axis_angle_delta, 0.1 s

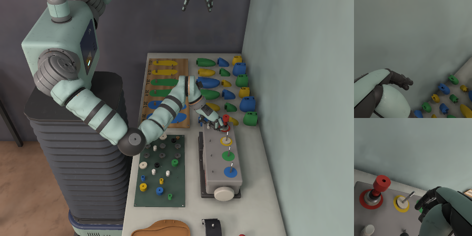R 533 -158 1011, 7 8 -99, 80 -60 0, 30, tips 13 10 92, 13 69 93, 5 36 62. L 471 143 1347, 0 0 -100, -100 0 0, 81, tips 13 10 103, 18 -89 104, 3 -90 105. Base. Camera 411 -997 1873, -1 72 -70, 100 1 0

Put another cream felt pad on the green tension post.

right position: -4.4 1.9 -1.6; rotation: -0.01 0.03 -1.00 1.5; gripper: 2.9; thumb: 0.0 0.1 0.0; index: 0.0 -0.2 -0.1; middle: 0.0 0.0 -0.1
left position: 0.0 0.0 0.0
base: 0.0 0.0 0.0
